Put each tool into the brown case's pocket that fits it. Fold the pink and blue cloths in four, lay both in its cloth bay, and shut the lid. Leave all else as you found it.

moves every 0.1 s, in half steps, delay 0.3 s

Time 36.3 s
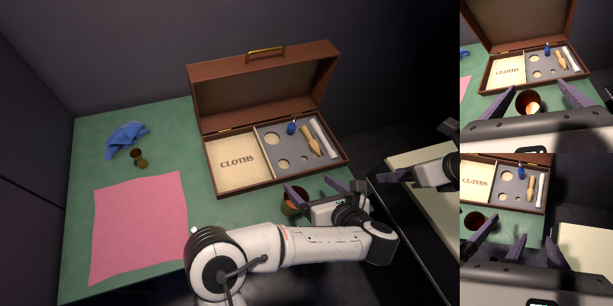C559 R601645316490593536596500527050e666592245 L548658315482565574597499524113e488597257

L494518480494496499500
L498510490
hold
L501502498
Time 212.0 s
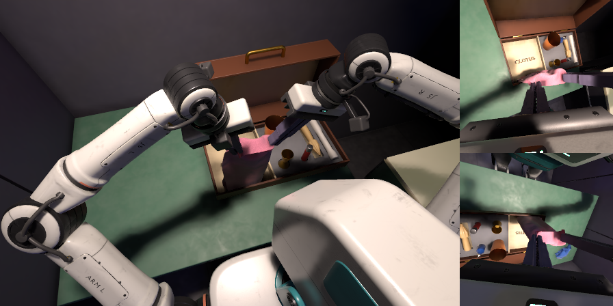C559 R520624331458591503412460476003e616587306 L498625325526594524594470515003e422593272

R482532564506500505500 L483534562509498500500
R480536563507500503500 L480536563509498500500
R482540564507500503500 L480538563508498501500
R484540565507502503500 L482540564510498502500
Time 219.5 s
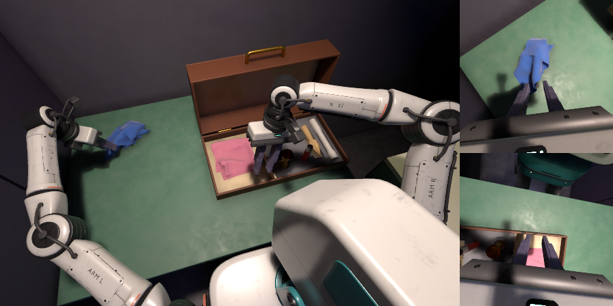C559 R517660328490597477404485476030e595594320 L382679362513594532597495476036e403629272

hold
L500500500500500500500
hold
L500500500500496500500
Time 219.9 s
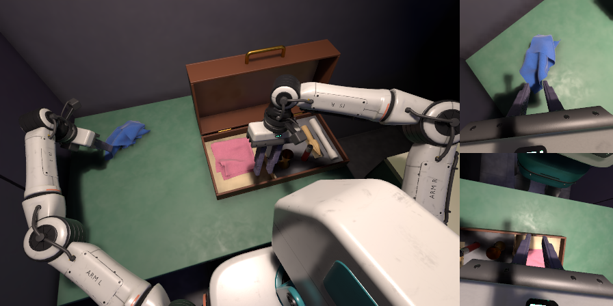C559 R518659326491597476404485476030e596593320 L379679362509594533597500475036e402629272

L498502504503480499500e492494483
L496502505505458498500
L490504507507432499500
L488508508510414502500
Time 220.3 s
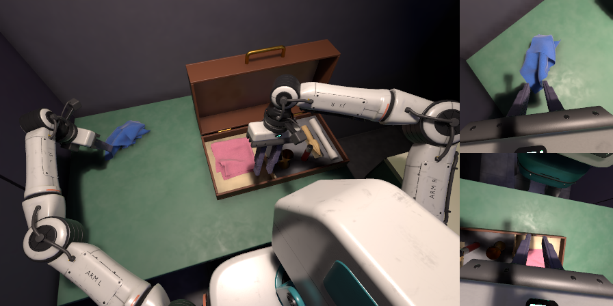C559 R518659327491597476404485476030e596593320 L379679362508594533597500475036e402629271

L488510508512406503500
L489508506512402503500
L487508505511400505497
L486508502507394508500
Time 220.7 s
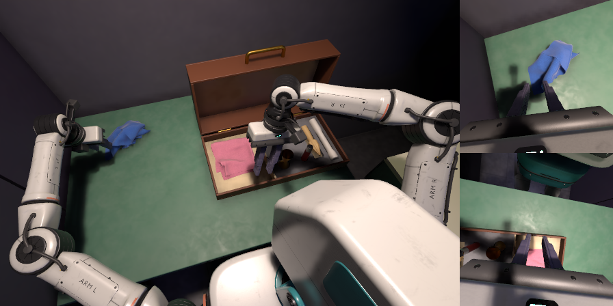C559 R518659326491597476404485476030e596593320 L377681363491592538598501522036e399628265

L488510497506394511500
L492514494504404511500
L496518494502424510500
L500526496501456507500
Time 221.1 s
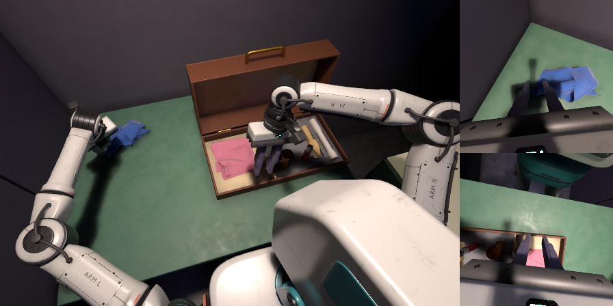C559 R518659326491597476404485476030e596593320 L374682364462588526556500583033e403626272

L504530500501482503500
L503524499500494500500
L504516502
hold
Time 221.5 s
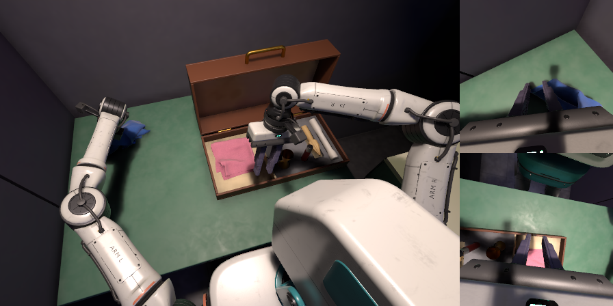C559 R518659327491597476404485476030e596593320 L373686364447585502505500600033e415628287

hold
L500500500
hold
L500500500500496500500
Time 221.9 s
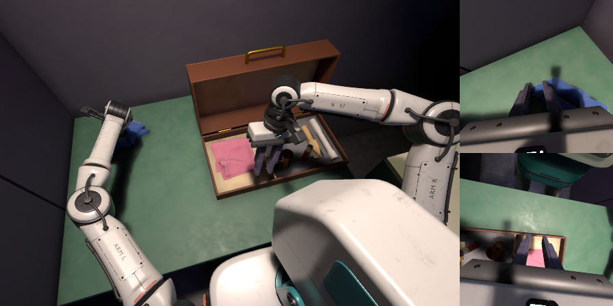C559 R518659327491597476404485476030e596593320 L374690364447585501502500600033e416629288

L503500499500486500500
L507500499500480500500
L507500499
hold
hold
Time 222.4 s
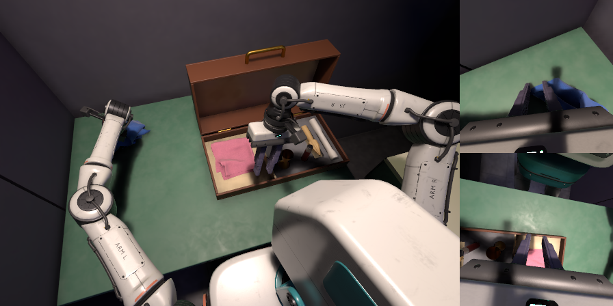C559 R518659326491597476404485476030e596593320 L374690363447585499497500600033e417630290

hold
hold
hold
L498502499
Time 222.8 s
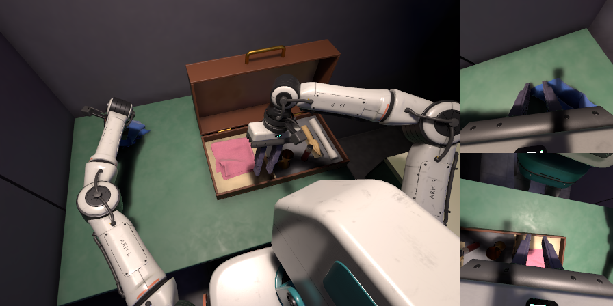C559 R518659327491597476404485476030e596593320 L375690363447585496492500600033e419630291

L496506500
L496508500
L496508500500500500490
L496510500
L495512502500500500490
L497512503500500500490
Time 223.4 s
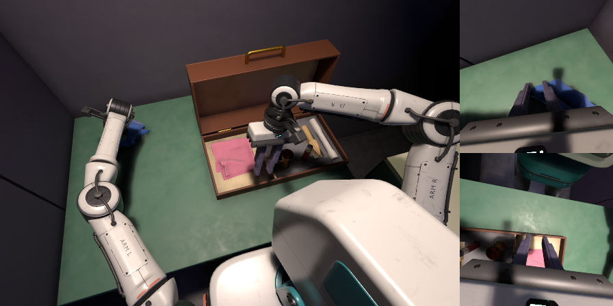C559 R518659326491597476404485476030e596593320 L374691363447585496492500600033e419631292

L498512505500500500490
R499500502 L498512505498500499490
L498512505499500497490
L499512506501500498500
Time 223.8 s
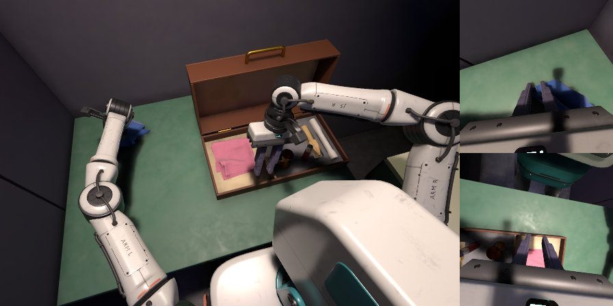C559 R518659326490597476404485476030e596593320 L373691363447585496492500600023e420631292

L500512504500500500493
L498512504500500500493
L498512504501502498493
hold
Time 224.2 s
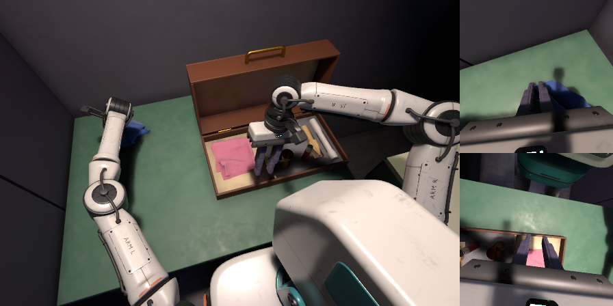C559 R518659326490597476404485476030e596593320 L373691364447585496491500600013e422632293

hold
L499512502498500499500
hold
hold
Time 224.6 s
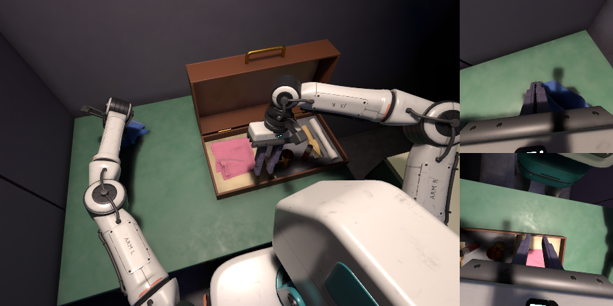C559 R518659326490597476404485476030e596593320 L373691365447585496492499600003e421632293

hold
hold
R492498503496506500500 L504502502502500496500
R487494505493512501500 L506490501
R487494505493514501500 L508468501506502496495
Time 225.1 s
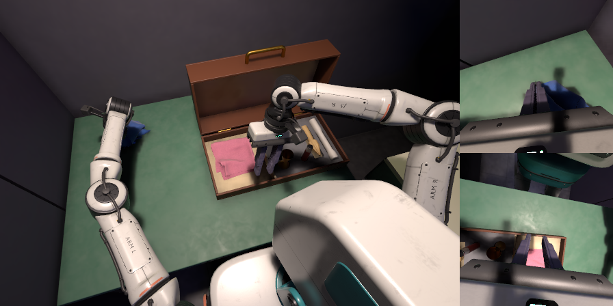C559 R518659326490597476404485476030e596593320 L373691365447585496491500600003e422632294

R488492503490514502500 L511444500510504493500
R480490504486520502500 L514426493514504493500
R472486509482528505503 L520414489516504494500
R466482511480532506500 L527400484519506493500
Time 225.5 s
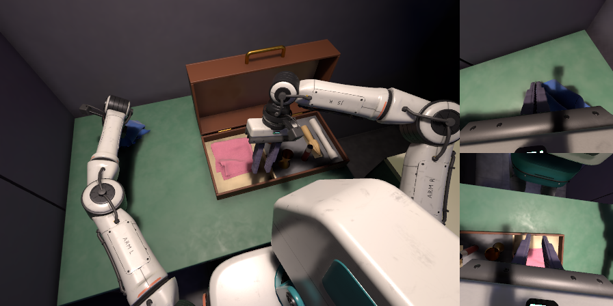C559 R516658327488596473403483484030e595594320 L374688365449586498492498600003e420630292

R464482512480534506500 L534390478519506491500
R462480511477536507500e495508506 L536386474522506490500
R459478512474540508500e499508506 L537384473520506489500
R458476516474542510500e502512510 L539384472519506487500
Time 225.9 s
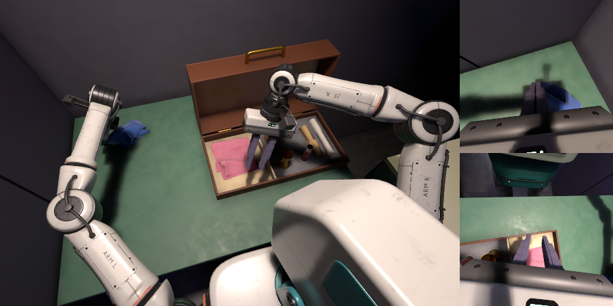C559 R510654329479591464402479505033e593596322 L378669363453587510496486599002e412620281

R456476520473540512500e505516509 L541384472518508484500
R454476519472540514500 L539384472516508483500
R454474519472540514500 L537386471516506483500
R453472521472540514500 L542392471516506483500
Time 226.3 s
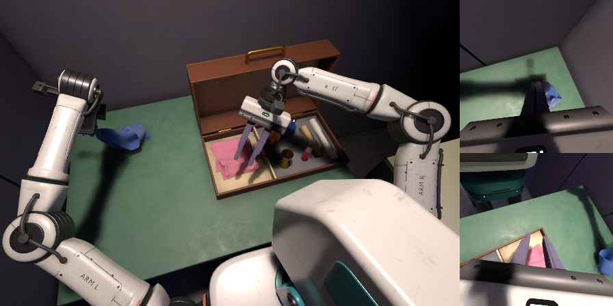C559 R501650332463582457410478536033e592598324 L386644357460588526499471596002e406611269

R453474521472540514500 L543400469516506485500
R456476520474538514500 L545410468517506488500
R460474521476534515500 L547418469518506490500
R460474519477532516500 L548424467520506489500e498480466
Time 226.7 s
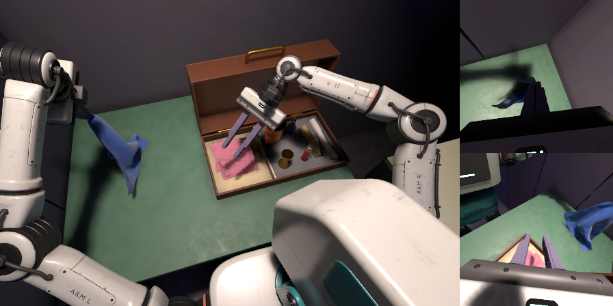C559 R491644336442568455427481566033e594602326 L395619350473588540499459591002e407604263

R463478518479530517500 L549428465520506489500
R468480518480528515500 L550428463521506488500
R470480517483524514500 L549428465520506485500
R476484513486518511500 L545434468517506486500
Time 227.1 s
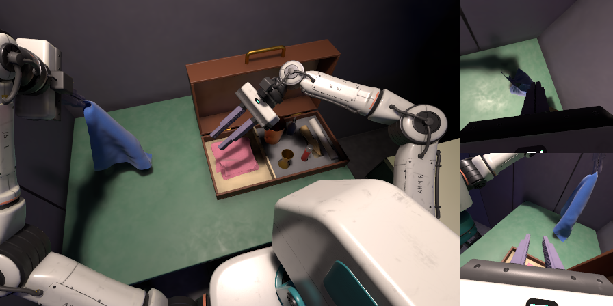C559 R482639341424552461449489585033e597605327 L405601343482583552499447585002e407599257

R484490510490514508500 L541444472515506487500
R488492508492510507500 L531458481511506490500
R489492506495508506500 L518474489506504492500
R491496505497506503500 L510486493
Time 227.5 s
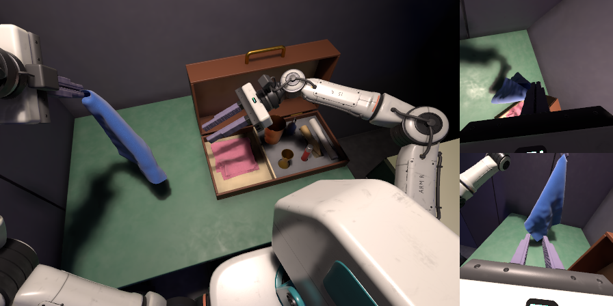C559 R476635344413540470466497594033e600607327 L416586336493576565497435576002e407596252

hold
L500500500502500501500
hold
hold
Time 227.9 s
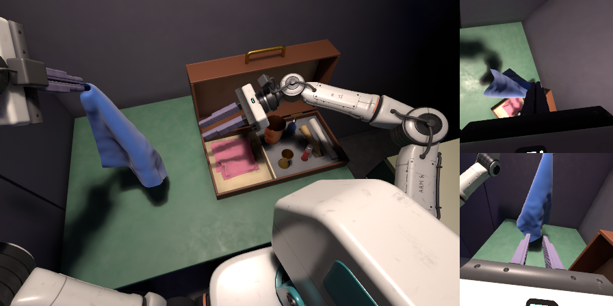C559 R473633345410535474472500596033e600608328 L421579332499573569495431573002e408595251

hold
hold
hold
R500500500499500502500
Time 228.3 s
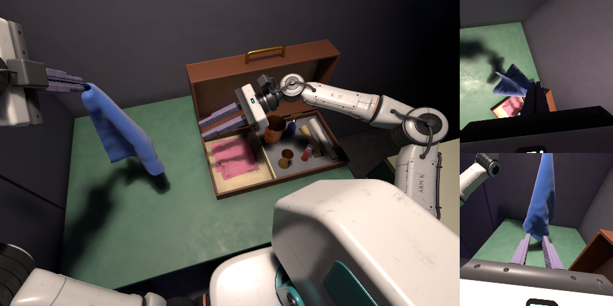C559 R473633345410535474472500596033e600608328 L421579332499572569495431572002e408595250

hold
hold
hold
hold
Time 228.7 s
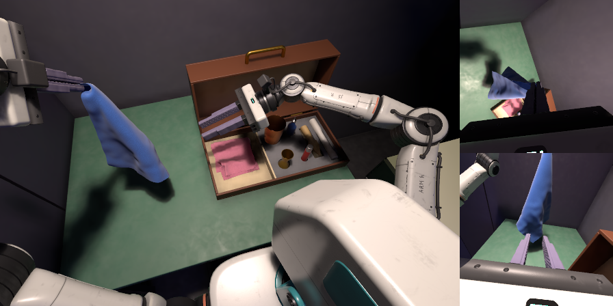C559 R473633345410534474472500596033e601608328 L421579332499572569495431572002e408595250

hold
hold
hold
hold
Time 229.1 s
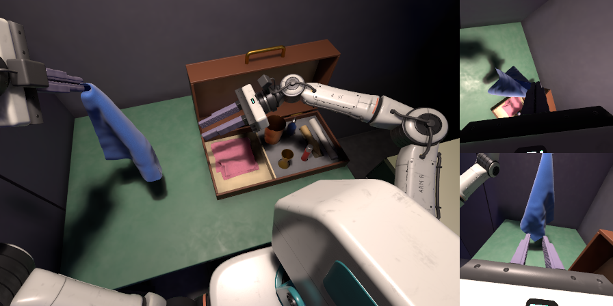C559 R473633345410534474472500596033e601609328 L421579332499572569495431572002e408595250

hold
hold
hold
hold
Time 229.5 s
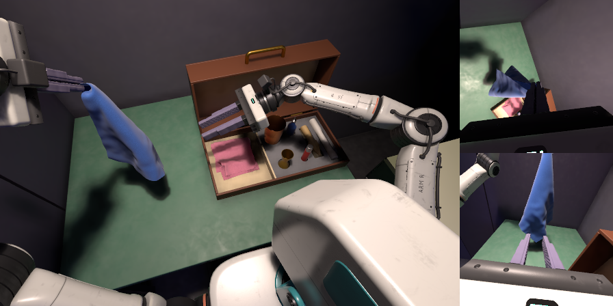C559 R473633345410534474472500596033e601609328 L421579332499572569495431572002e408595250

hold
hold
hold
hold
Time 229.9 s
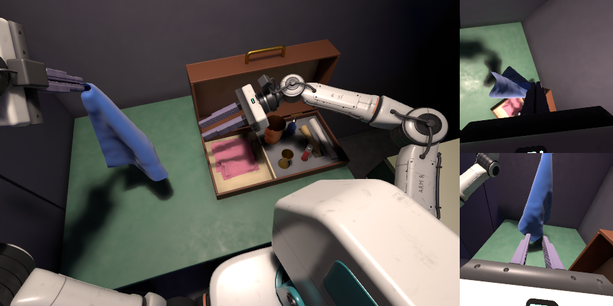C559 R473633345410534474472500596033e601609328 L421579332499572569495431572002e408595250

hold
hold
hold
hold
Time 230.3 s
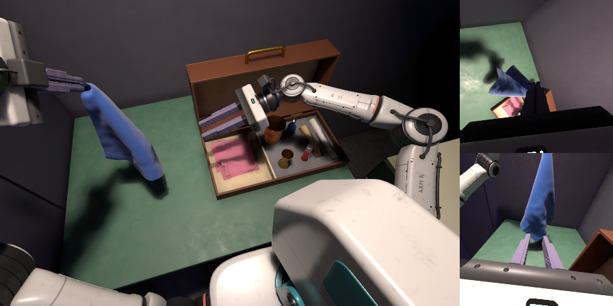C559 R473633345410534474472500596033e601609328 L421579332499572569495431572002e408595250

hold
hold
hold
hold
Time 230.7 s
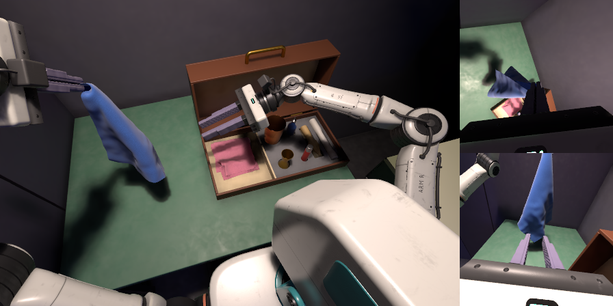C559 R473633345410534474472500596033e601609328 L421579332499572569495431572002e408595250

hold
hold
hold
hold
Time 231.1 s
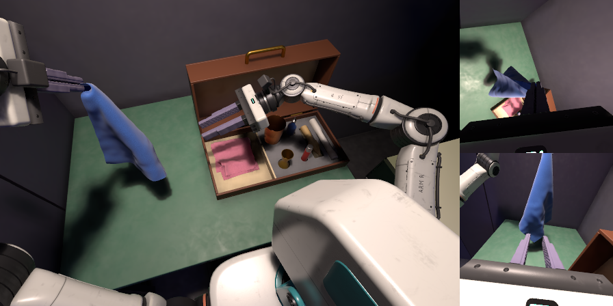C559 R473633345410534474472500596033e601609328 L421579332499572569495431572002e408595250

hold
hold
hold
hold
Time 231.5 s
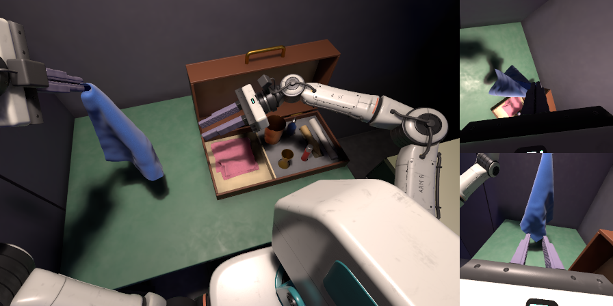C559 R473633345410534474472500596033e601609328 L421579332499572569495431572002e408595250

hold
hold
hold
hold
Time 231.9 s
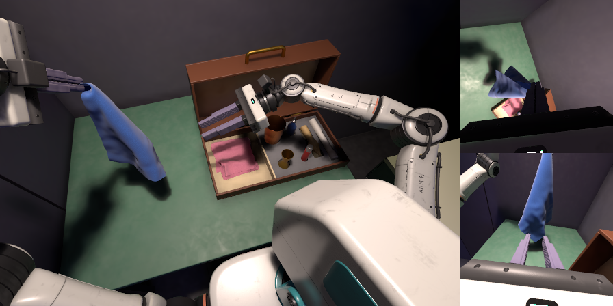C559 R473633345410534474472500596033e601609328 L421579332499572569495431572002e408595250

hold
hold
hold
hold
